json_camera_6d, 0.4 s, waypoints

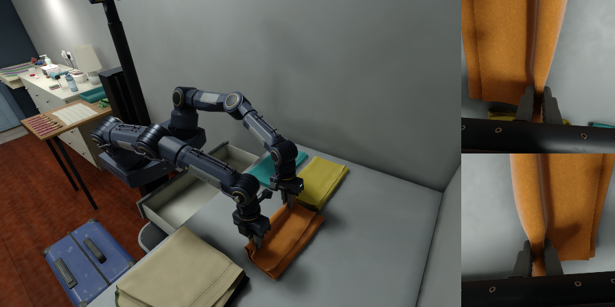R 79 288 806, 18 85 50, 74 22 -63, 14. L 214 186 930, 17 85 50, -74 -22 63, 11. Base. Camera 1600, -8 -81 -58
{"right": {"position": [0.079, 0.288, 0.806], "rotation": [0.648, -0.485, 0.588, 0.741, 0.222, -0.634], "gripper": 0.014}, "left": {"position": [0.214, 0.186, 0.930], "rotation": [-0.644, 0.482, -0.594, -0.745, -0.218, 0.631], "gripper": 0.011}, "base": [0.000, 0.000, 0.000]}

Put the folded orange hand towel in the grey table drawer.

{"right": {"position": [0.066, 0.242, 0.781], "rotation": [0.649, -0.481, 0.590, 0.737, 0.203, -0.645], "gripper": 0.010}, "left": {"position": [0.202, 0.139, 0.905], "rotation": [-0.643, 0.485, -0.593, -0.741, -0.195, 0.643], "gripper": 0.008}, "base": [0.000, 0.000, 0.000]}
